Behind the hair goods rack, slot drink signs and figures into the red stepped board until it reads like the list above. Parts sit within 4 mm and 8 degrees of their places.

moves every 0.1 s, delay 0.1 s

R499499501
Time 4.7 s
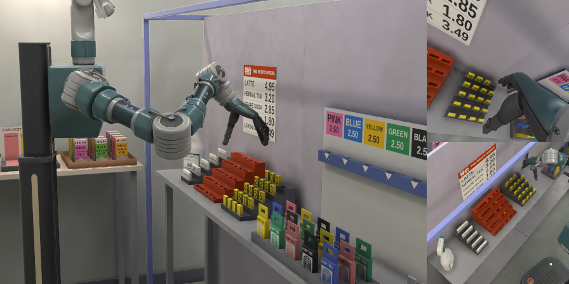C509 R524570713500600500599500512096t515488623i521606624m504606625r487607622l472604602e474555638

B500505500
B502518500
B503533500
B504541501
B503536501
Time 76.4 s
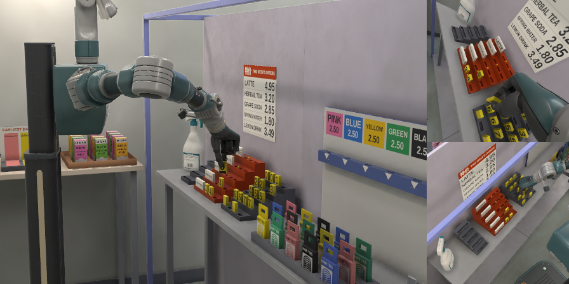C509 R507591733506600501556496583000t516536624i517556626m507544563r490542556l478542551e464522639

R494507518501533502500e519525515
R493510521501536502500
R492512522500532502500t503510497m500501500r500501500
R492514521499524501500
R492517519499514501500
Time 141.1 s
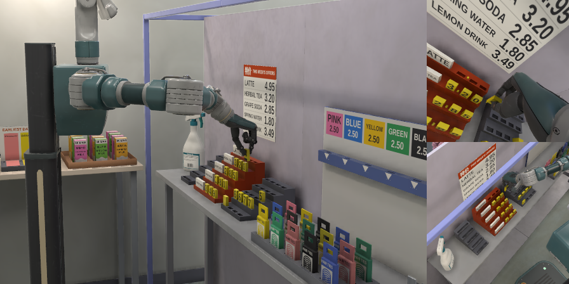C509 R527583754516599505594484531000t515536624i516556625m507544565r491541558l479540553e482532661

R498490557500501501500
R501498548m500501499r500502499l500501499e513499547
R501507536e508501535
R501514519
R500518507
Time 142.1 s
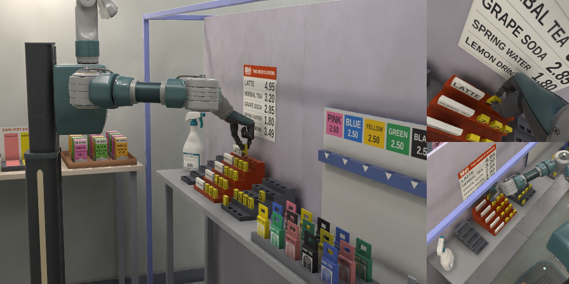C509 R527585781514599505594485529000t515536624i516556625m507545563r490543556l478542551e491533688

R503508498
R502508499
R500508500
R498507501
R498504501
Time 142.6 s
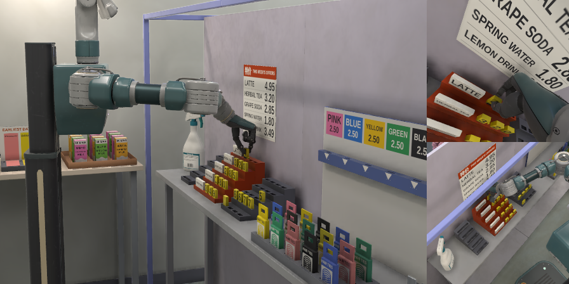C509 R529589780514599505594485529000t515536624i516556625m507545563r490543556l478542551e491536688

hold
hold
Rt501508498i501493498
R499499501t500503499i500498499
Rt500499500i500501500
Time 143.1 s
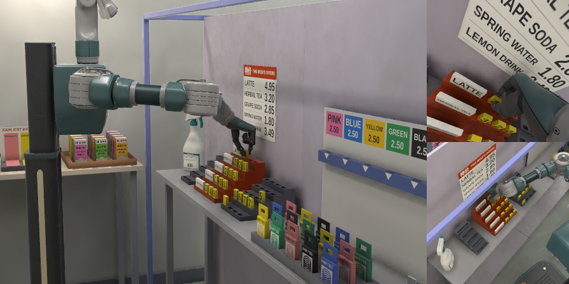C509 R528590780514599505594485529000t515536624i516556625m507545563r490543556l478542551e491536688

Rt500498500i500501500
R498499501500500499500t500498500i500502500
R498499501500500498500t500498500i499502500
Rt500496500i499505500m500500502r500499501l500499501
R498500500500500499500i499505500r500499502
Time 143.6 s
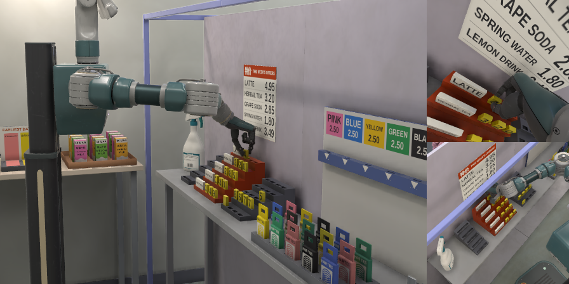C509 R528590781516599505594483529005t515532624i516560625m507545563r490543556l478542551e491536688

R498496500500500499500m500499507r500498506l501498505
R499491500500499499500m499499504r500499504l500499504
R499481501499494499500i500501500m499499507l501499506
R498474500498488499500m499500505r500498503e499482489
R495476492496478499500m500500505r500498503l501499504
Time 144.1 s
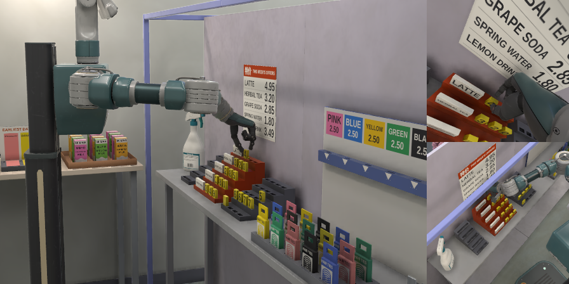C509 R528585780517598505592482535009t515530624i515564625m506543570r490541561l478540557e491534687

R491484483495470499500r500499503l500500502
R488495475494463499500r500500502l500500501e485488454
R486502473494460498500e484489457
R487507474494461498500r500501502e484486464
R489508477494463498500e487487474
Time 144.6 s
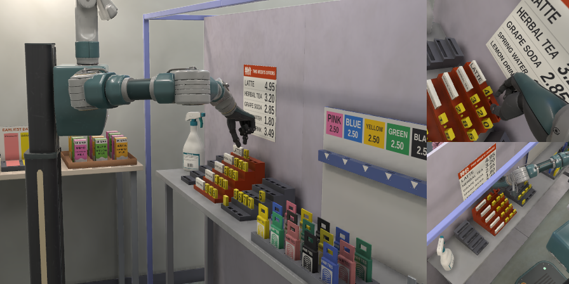C509 R523580769517598505551487585009t515530624i515564625m506543574r490540565l479539559e484525665

R491511478494465499500
R492509479495466499500
R492510479495467499500e494510488
R492512477494464498500
R491513475493461498500
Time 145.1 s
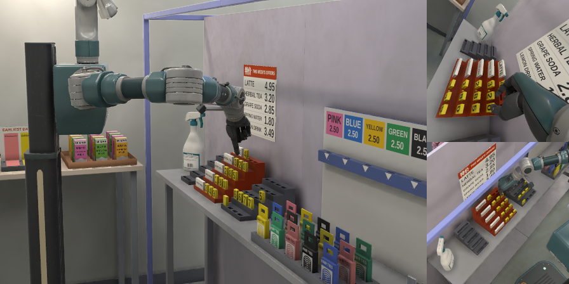C509 R519586757517598505493496600009t515530624i515564625m506543574r490540566l479539559e480527658

R490515474493458499500
R491515474493457499500e504515507
R491515474492456499500e506508511
R491515474492456499500e508506515
R491516473492457499500e508506515
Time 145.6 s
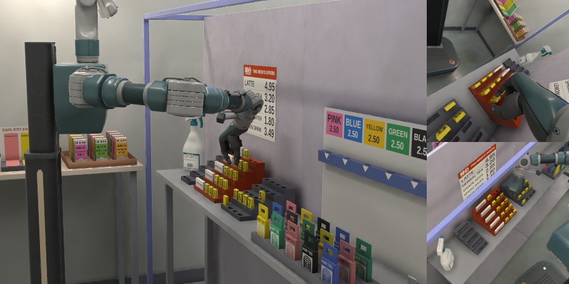C509 R515593744515599505432507573009t515530624i515564625m506543574r490540566l479539559e481533660

R491516473493457499500e508503515
R491516473493456499500e507502514
R492517473493456500500e506502513
R493519477493459500500e506504514
R495523481493463500500e507505516
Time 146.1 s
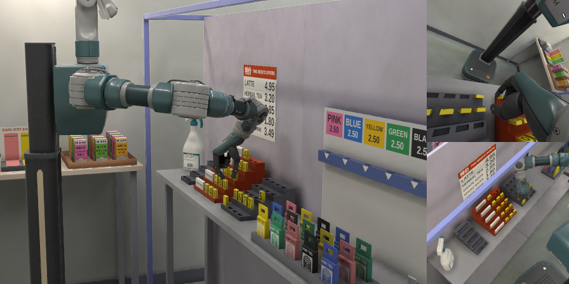C509 R511602730512599506401512506009t515530624i515564625m506543574r490540566l479539559e484535666

R496523489494471500500
R498522496496479500500
R499513500498488500500
hold
hold
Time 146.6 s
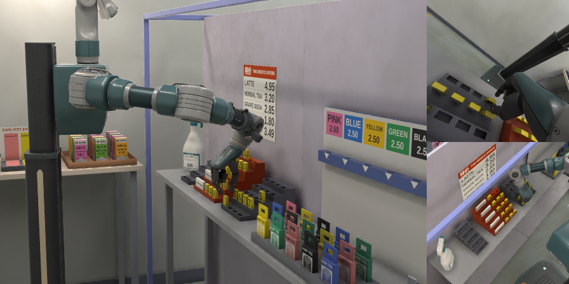C509 R510611726510599504406511466009t515530624i515564625m506543574r490540566l479539559e486538672

R499512501t501502500i500499500
R499522501t500505500i500496500
R499519501
R499506501t500504500i500495500
Rt500504500i500495500
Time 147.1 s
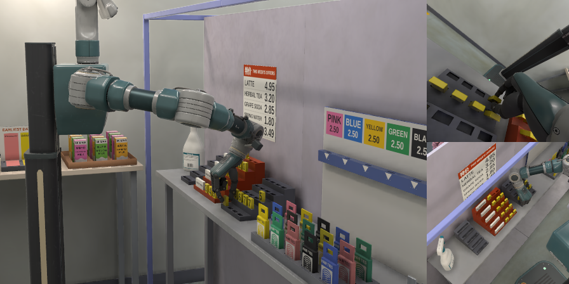C509 R510618726510599504406511466002t515534624i515560625m506543574r490540566l479539559e486542673

Rt500504500i500495500
Rt500504500i501495500
R499498501t501503499i501496499
R499491501t501507497i501492497m500500498r500500497l500500498
R499483501t501510496i502490496m500500497l501500497
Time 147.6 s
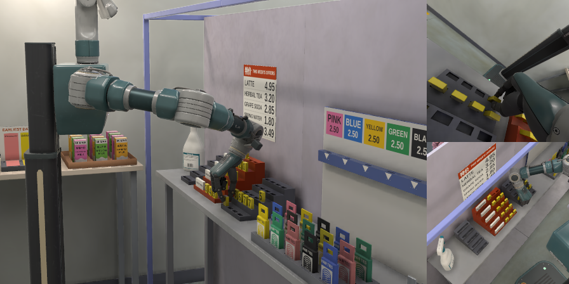C509 R510616726510599504406511466000t515536625i516557626m506543574r490540566l479539559e486541673

R499476501e500487497
R499473501500501500500t501511497i502490497m500500497r500500497l501501498e500486497
R500472501500507500500m500500497l500500498e499487495
R500473502501514501500m500500497r500500497l500500498e497489491
R501473505503524501500i501489496m500500497r500500497l500500498e497491490
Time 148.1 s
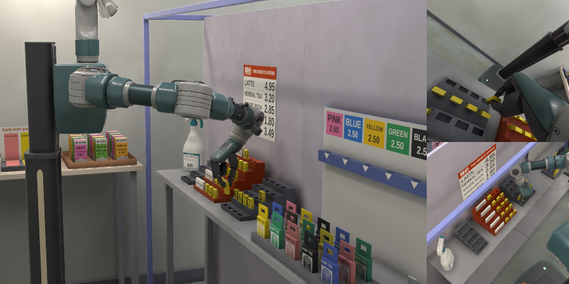C509 R510605727510599503404511472000t515537624i517557626m506544569r490540561l479540555e486536671

R502474508503533501500e495494487
R504474511504541501500m500500497r500501497l500501498e492494482
R505476514505545502500e491496481
R506479517505547502500e489496479
R506482519504547502500m500501497r499501498l500501498
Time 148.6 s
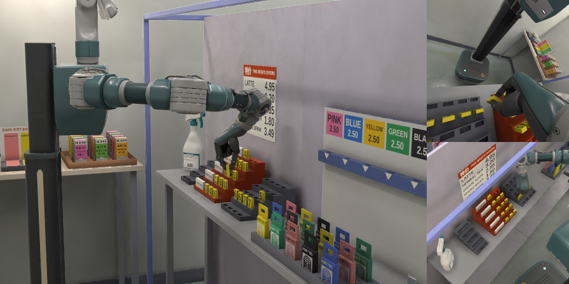C509 R513592732510599504408508537000t515537624i516557626m506544565r491541558l479541553e483532663

R508484521504547501500
R508485522505547501500e489495483
R509487523505547502500e490491485
R509489524504547502500r500502500
R509492525504547502500
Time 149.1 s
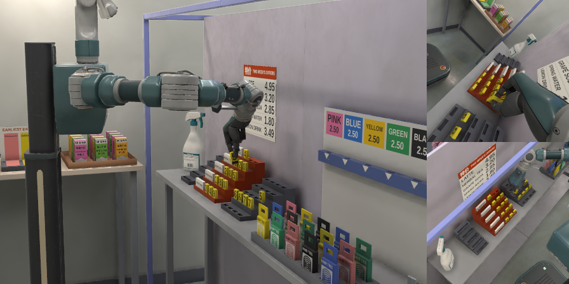C509 R517584742508600503466500594000t515537624i516557626m506545563r490542556l478542551e478529654

R508492525504545501500e497475499
R508493522503540501500e501468507
R507494520502536501500e503468512
R507496519502534502500
R507497518501533502500e509490519
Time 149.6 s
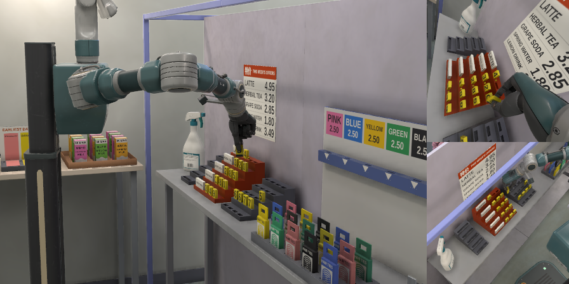C509 R522581754506600502543495590000t515537624i516557626m506545563r490543556l478542551e478514658

R508497519501534502500e512508517
R509497520501536502500e515516521
R511497522501538502500e517509531
R513498524500535503500
R513502525500528502500
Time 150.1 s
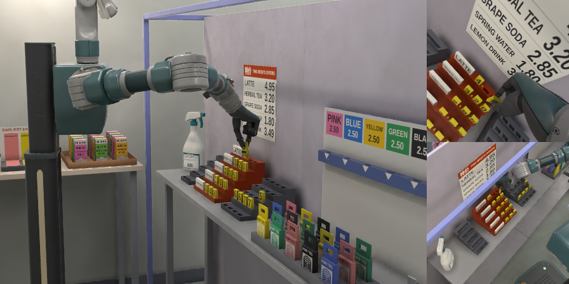C509 R527579763503600501585497553000t515537624i516557626m506545563r490543556l478542551e484517667

R512507521499518501500
R508512514499509501500
R505513507
hold
R499502501
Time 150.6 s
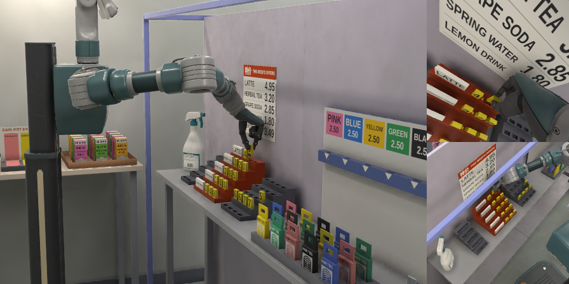C509 R532584770500600500594500533000t515537624i516557626m506545563r490543556l478542551e489519682

hold
hold
hold
R499504501501501498500
R499508500501502497500
R499510500
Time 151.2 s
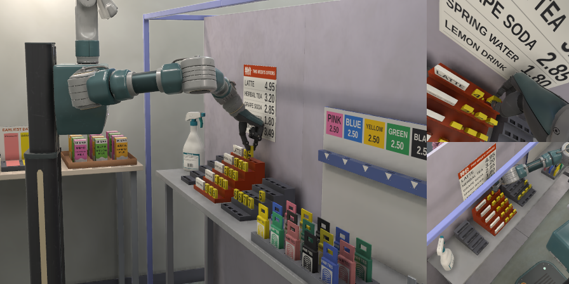C509 R532585771501600500594499533000t515537624i516557626m506545563r490543556l478542551e489520682

R499508501500501499500
R499507501
R498507501
hold
hold
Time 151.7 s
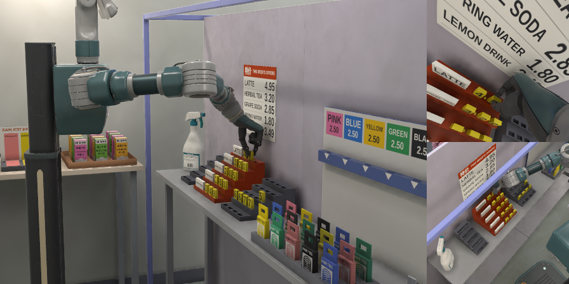C509 R532590770503600501595497531000t515537624i516557626m506545563r490543556l478542551e490523682

R499500501
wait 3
Rt501505498i501495498
R499499501t499500500i500499500
Rt500499500i500501500
Rt500498500i500501500
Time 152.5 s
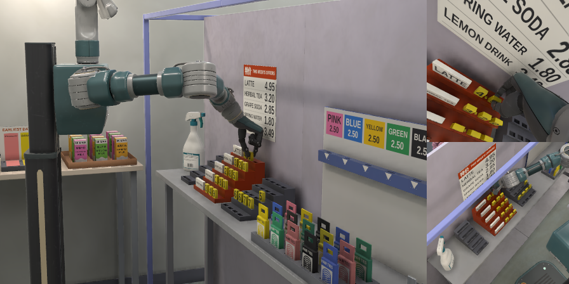C509 R532590770503600501595497531000t515536624i516558626m506545563r490543556l478542551e490523683

R499499500t501498500i500502500
Rt500497500i499503500
Rt500494500i499506500m500499504r500498503l500499503
Rt500495500r500499503
Rt500497500m500499508r500498506l501498506
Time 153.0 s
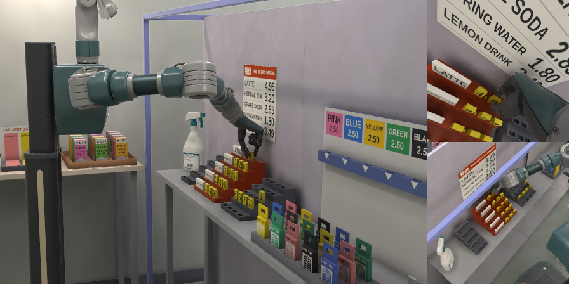C509 R532590770503600501595497531007t515531624i515562626m507544565r490542558l478541552e489523682

Ri500501500m500500505
Rm500501504r500500504l500500503
Rm500500502r500500502l500500502
R499500501500500499500m500500502r500500502l500500502e500497501
R499500501501500498500m500500502
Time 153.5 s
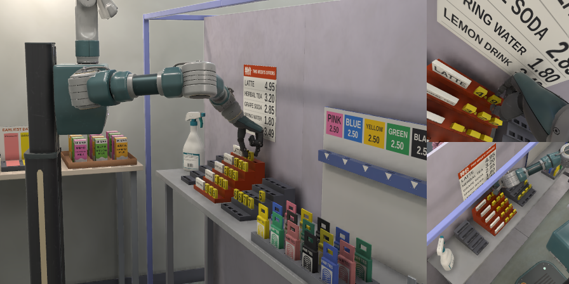C509 R532590770503600501595497531010t515529624i515565626m507544571r490541563l478540558e489522682

R498499501501500497500m500500502r500500502
R498500500501500497500r500499501l501500501
R498500500501500496500r500499501
R497500501502500495500r500499501
R497497501
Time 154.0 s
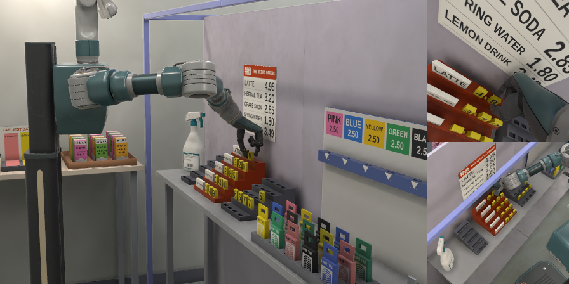C509 R532590770508600502595492531010t515529624i515565626m507544574r490541565l479539559e489522682

R499494500500500498500
R499488499
R498482496
R498483486
R497491472e490493471
